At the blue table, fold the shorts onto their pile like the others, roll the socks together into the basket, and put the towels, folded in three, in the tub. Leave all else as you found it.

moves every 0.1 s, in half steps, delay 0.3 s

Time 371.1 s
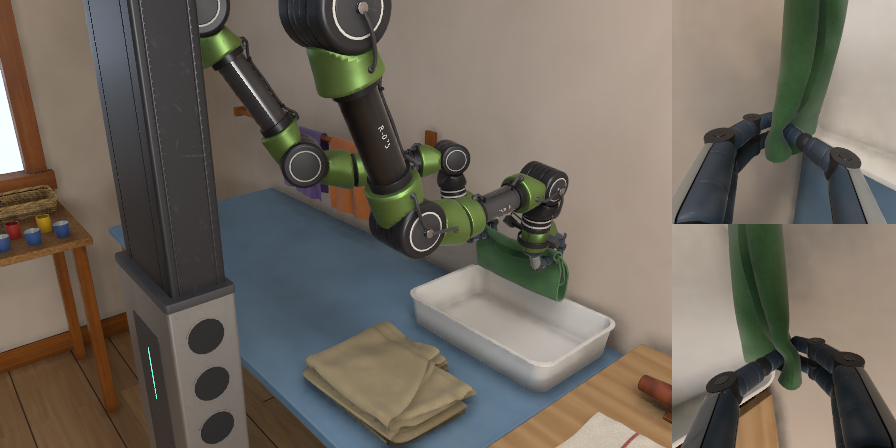C522 R616644554549570553557429541004t500494642i512515647m488515647e526593485 L589644591565570530443571459004t500506642i512485648m488485647e478587565

R496536497e506534503 L496536499e504534503
R496554499e506544503 L496554499e506544501
R498558500e506548503 L498556500e504546503
R498556500e506548503 L498554500e506548503
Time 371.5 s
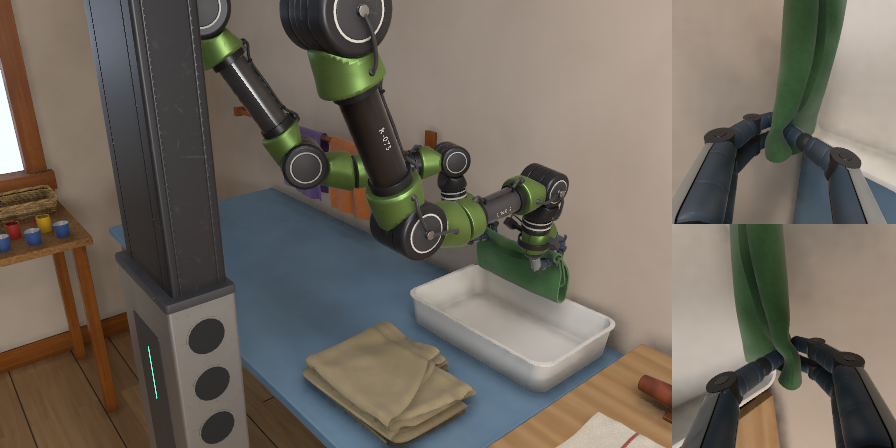C522 R616647554549570553557429541004t500494642i512515647m488515647e526595485 L589647591565570530443571459004t500506642i512485648m488485647e478590565

R498548500e506548503 L498550500e504548501
R496546499e504548503 L496546499e504548501
R496544499e504548503 L496546499e504548501
R496540499e504548503 L496540499e504548503
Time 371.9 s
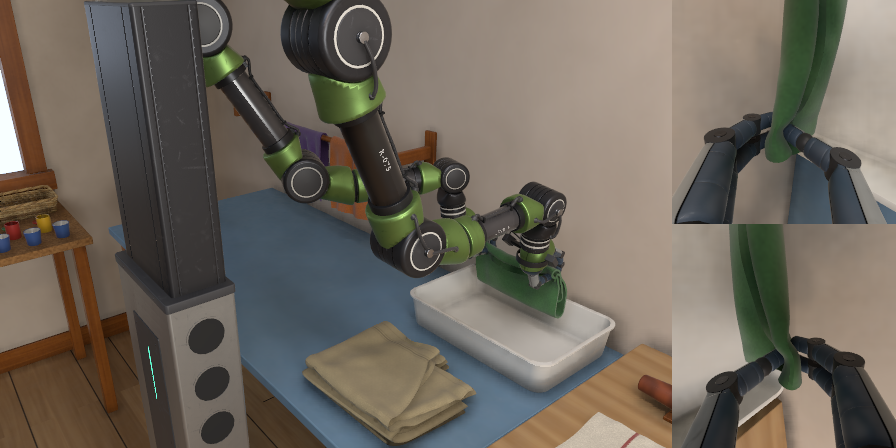C522 R617657554549570553557429541004t500494642i512515647m488515647e526604485 L589657591565570530443571459004t500506642i512485648m488485647e478598565

R498528500e506544503 L498530500e504544503
R498514500
hold
R498498500500500500500
